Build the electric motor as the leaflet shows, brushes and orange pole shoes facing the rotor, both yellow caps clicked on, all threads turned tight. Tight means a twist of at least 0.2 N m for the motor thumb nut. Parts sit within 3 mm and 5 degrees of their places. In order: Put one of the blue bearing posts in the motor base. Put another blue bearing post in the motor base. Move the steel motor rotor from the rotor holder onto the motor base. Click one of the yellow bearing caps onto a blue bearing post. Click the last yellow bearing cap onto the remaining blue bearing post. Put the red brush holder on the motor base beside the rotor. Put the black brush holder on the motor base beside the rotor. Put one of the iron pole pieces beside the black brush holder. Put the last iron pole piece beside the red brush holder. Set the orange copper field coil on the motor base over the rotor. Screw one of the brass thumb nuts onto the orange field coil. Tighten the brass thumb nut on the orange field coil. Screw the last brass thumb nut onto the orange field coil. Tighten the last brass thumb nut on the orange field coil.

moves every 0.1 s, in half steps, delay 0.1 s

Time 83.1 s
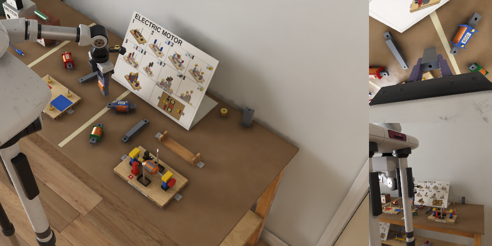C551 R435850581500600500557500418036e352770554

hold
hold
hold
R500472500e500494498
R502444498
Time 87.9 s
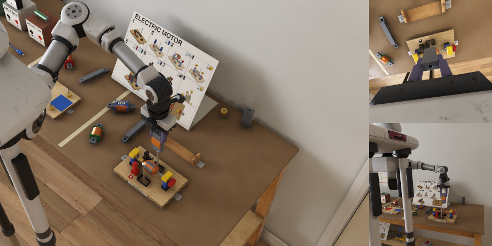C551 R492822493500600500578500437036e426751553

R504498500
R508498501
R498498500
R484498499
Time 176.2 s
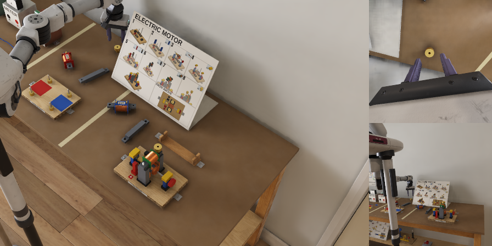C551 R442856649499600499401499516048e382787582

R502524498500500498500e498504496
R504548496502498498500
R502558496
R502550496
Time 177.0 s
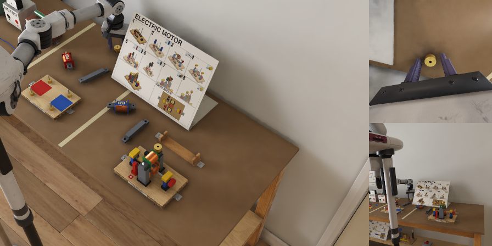C551 R442867648500600500401500515048e383792582

R500500500500500500460
R500500500500500500460
R500500500500500500460
hold
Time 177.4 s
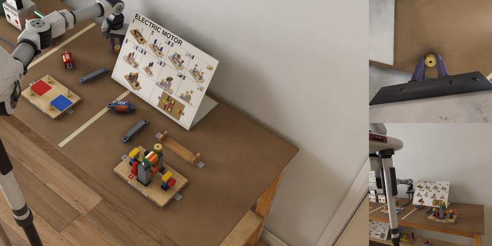C551 R442867648500600500401500515026e383792582

hold
R500496500
R500484500
R500470500
R502462500
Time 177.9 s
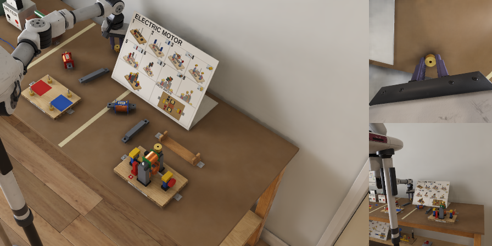C551 R442866648500600500401500515025e383791582

R500466500
R500478500
hold
hold
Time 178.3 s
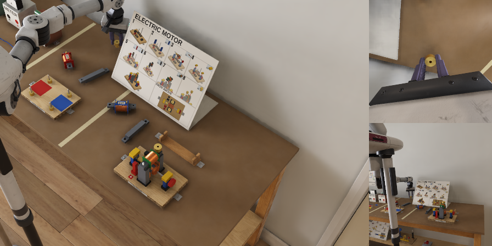C551 R442859648500600500401500515025e382788582

hold
R500472500
R500440500
R500402500
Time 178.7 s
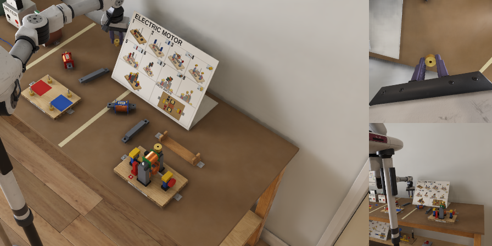C551 R442856648500600500401500515025e381787582

R496382496
R482378479
R466394457
R453434422498492500500
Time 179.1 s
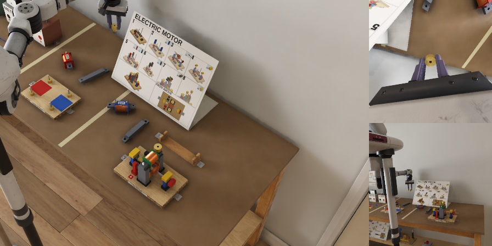C551 R440833645500600501401500515025e376776583

R453474392498482500500
R475498374498464500500
R505502365498448498500
R528502363498436498500
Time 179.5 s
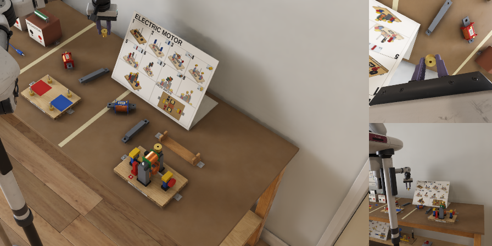C551 R434827624500600501400500498025e355770582

R537502364498432500500e494498499
R543502366498430500500e508496501
R545502366498430498500
R543502366498430498500
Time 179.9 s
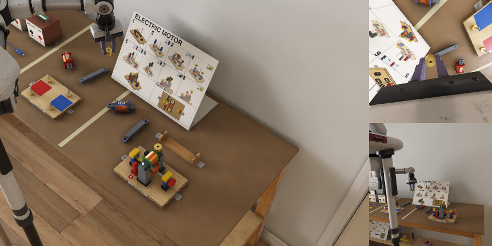C551 R441827597500600501412501452025e352768581

R543500366498430498500
R543500366498430498500
R543500366498430498500
R543502366498432498500
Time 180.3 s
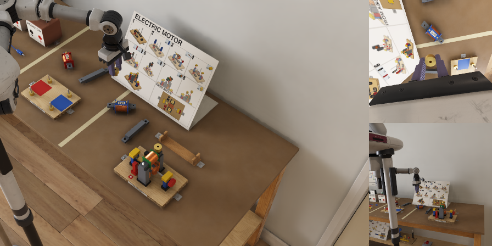C551 R450827570500600501445501416025e360765582

R543502366498432500500
R543500368498430500500
R541498368498430498500
R541500368498430498500
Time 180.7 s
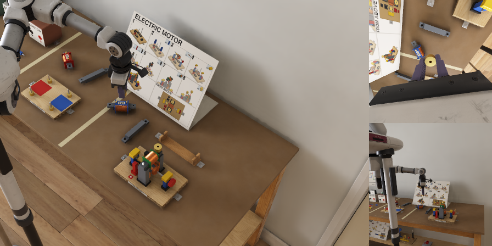C551 R459827543500600501490501400025e376761582

R541500368498430498500
R541500368498430500500
R541500368500432500500
R541498368500432500500e617486442
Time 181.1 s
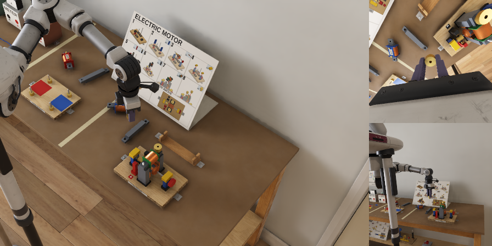C551 R468828516500600500538500408025e398756576

R541498368500430498500e613490434
R539502370498430498500e606490427
R538506378498436500500
R528514407498452500500
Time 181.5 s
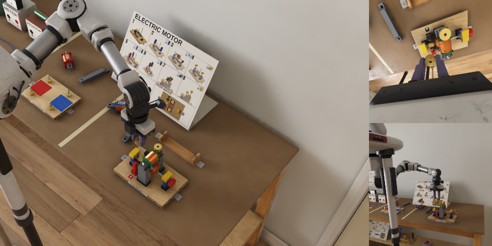C551 R477828490500600500577500436025e422753563

R519522442500468498500
R508518475500484498500
R503508492
hold
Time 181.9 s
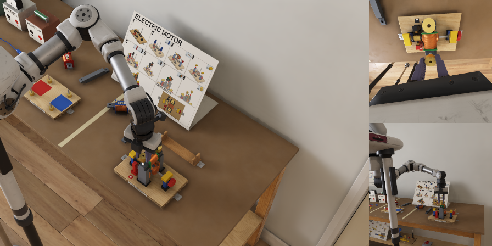C551 R480831479500600501588500452025e433753553

R500498500
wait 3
R500498502
hold
hold
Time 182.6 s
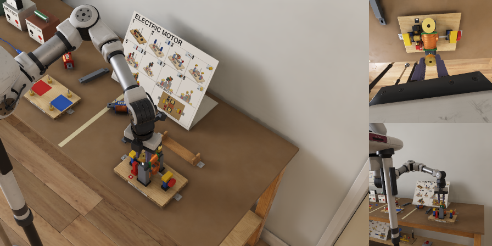C551 R480831479500600500588500452025e433754553

hold
R500502500
R498504498
R498506498
R500506498
R500506498
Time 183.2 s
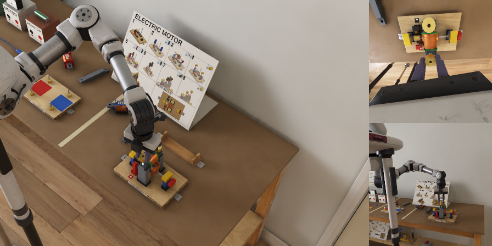C551 R480832479500600500588500452025e433754553

R500508498
R500510500
R500510500
R500510500
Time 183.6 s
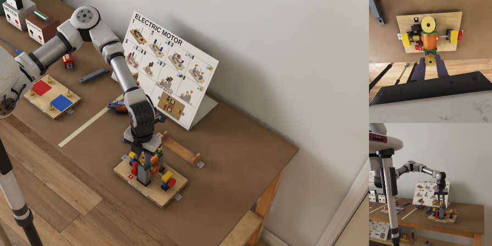C551 R480833479500600500588500452025e434755553

R500510500
R500510500
R500510500
R500508500
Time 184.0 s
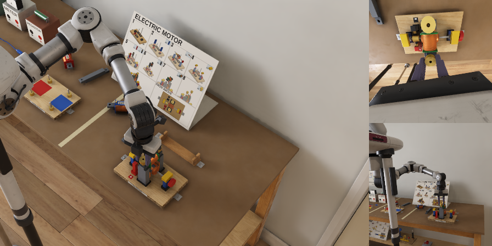C551 R480835479500600500588500452025e434756553

hold
R500500500
hold
hold
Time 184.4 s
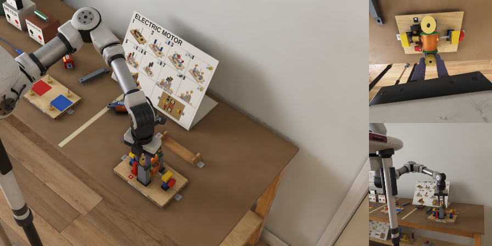C551 R480836479500600501588500452025e434756553

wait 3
R500500500500508500500
R500500500500548500500
R500500500500592500500
R500500500500616500500
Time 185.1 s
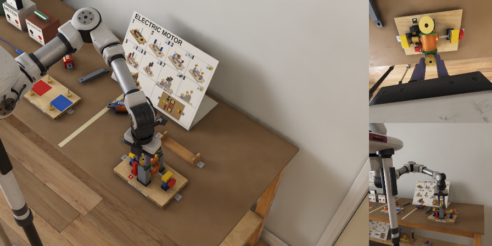C551 R480836479500600501581500441025e434756553

R500500500500620500500
R500500500500620500500
R500500500500622500500
R500500500500622500500
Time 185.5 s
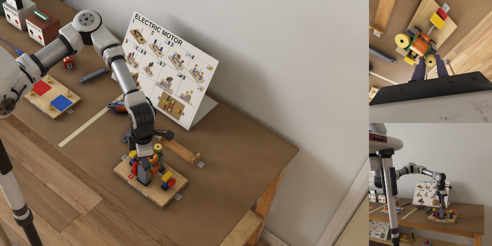C551 R480836479500600500512500401025e434760554

R500500500502622500500
R500500500502622500500
R500500500502622500500
R500500500502622500500
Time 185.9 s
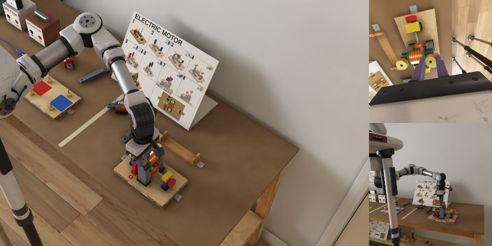C551 R480836479500600500433500426025e434763555

R500500500502622500500
R500500500502622500500
R500500500502622500500
R500500500502622500500
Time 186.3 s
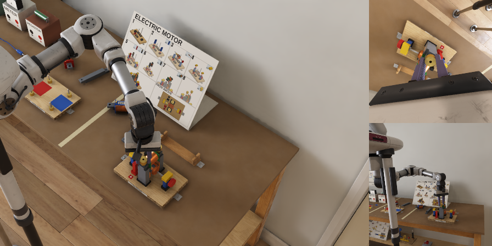C551 R480836479500600500400500492025e434765556

R500500500500622500500
R500500500500622500500
R500500500500622500500
R500500500500622500500e502518500
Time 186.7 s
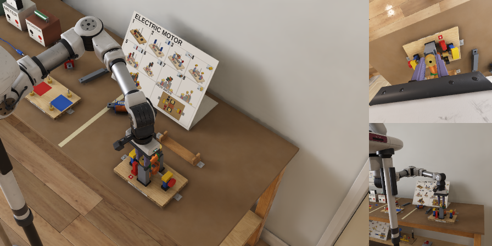C551 R480836479500600500436500577025e434767556

R500500500500622500500
R500500500500622500500
R500500500502620500500
R500500500502608500500
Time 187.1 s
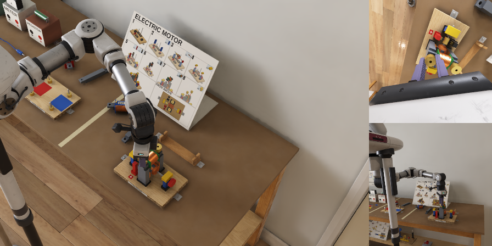C551 R480836479500600500517500599025e434770556

R500502500500594500510
R500502500500568500509
R500500500500544500500
R500500500500522500500
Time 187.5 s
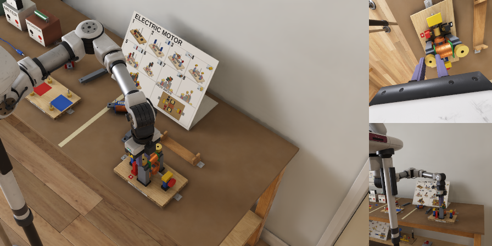C551 R480836479500600500574501568025e434771556

hold
hold
hold
hold
hold
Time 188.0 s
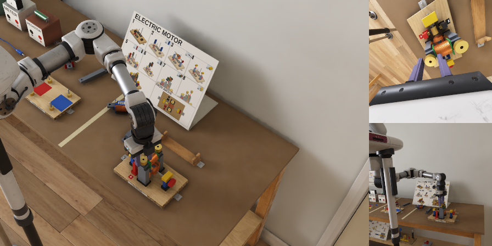C551 R480836479500600500580501560034e434771556

R500502500
hold
R500502498
hold
hold
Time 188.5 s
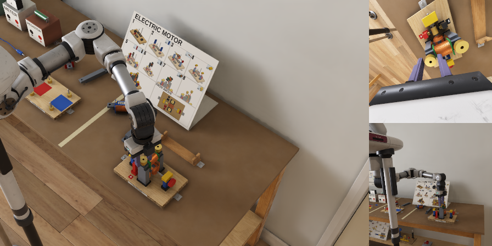C551 R480836479500600500580501560034e434771556

hold
R500500500500450500500
R500500500500400500500
R500500500500374500500
R500500500500372500500
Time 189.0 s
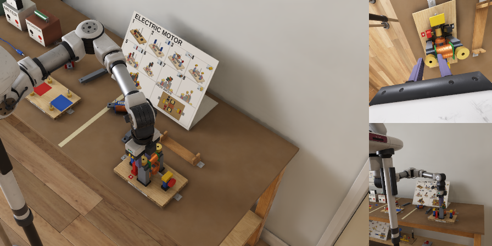C551 R480836479500600500556500583034e435770556

R500500500500372500500e500498500
R500498500500372500500
R500498500498372500500
R500500500498372500500
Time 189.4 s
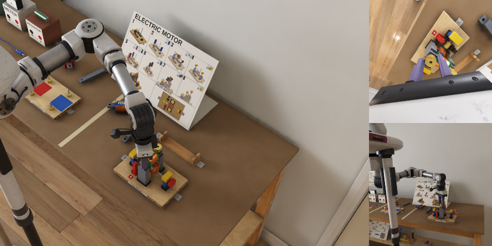C551 R480836479500600500481500598034e435769556

R500500500500372500500
R500500500500372500500
R500500500500372500500
R500500500498372500500
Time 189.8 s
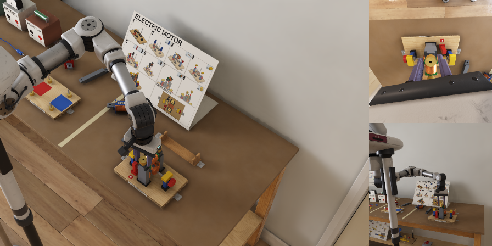C551 R480836479500600500411500546034e435767556

R500498500500372500500
R500498500500372500500
R500500500500372498500
R500500500500372498500e500492498
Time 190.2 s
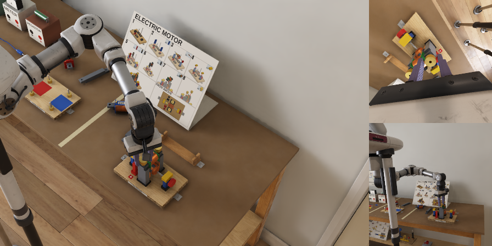C551 R480836479500600500409500459034e435764555

R500500500498372500500
R500500500498372500500
R500500502500372500500
R500498500500374500500
